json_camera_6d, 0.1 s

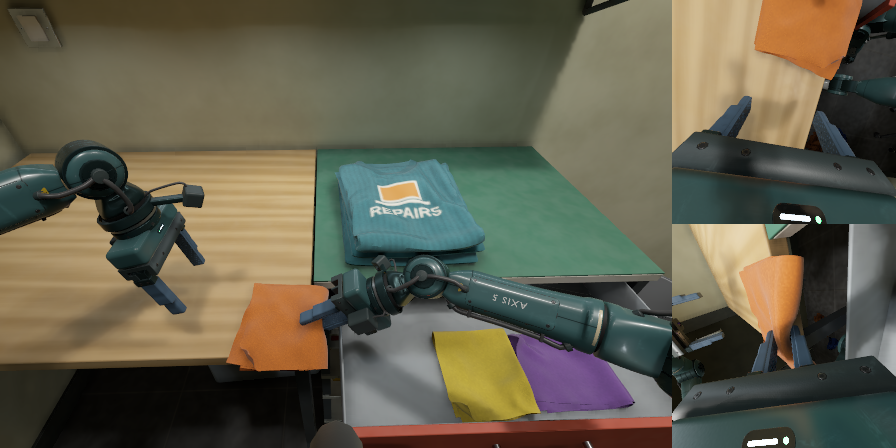R -40 165 557, -85 42 34, 53 64 55, 20. L -235 89 518, 25 74 62, 2 64 -77, 87. Base. Head 0 40. Camera 1296, 0 -77 -64
{"right": {"position": [-0.040, 0.165, 0.557], "rotation": [-0.011, -0.642, 0.766, 0.534, 0.644, 0.547], "gripper": 0.020}, "left": {"position": [-0.235, 0.089, 0.518], "rotation": [0.968, -0.207, -0.145, 0.022, 0.641, -0.767], "gripper": 0.087}, "base": [0.000, 0.000, 0.000], "head": [0.001, 0.698]}

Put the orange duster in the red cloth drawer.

{"right": {"position": [-0.039, 0.165, 0.556], "rotation": [-0.012, -0.642, 0.767, 0.533, 0.645, 0.548], "gripper": 0.013}, "left": {"position": [-0.235, 0.089, 0.518], "rotation": [0.967, -0.207, -0.145, 0.022, 0.641, -0.768], "gripper": 0.087}, "base": [0.000, 0.000, 0.000], "head": [0.000, 0.696]}
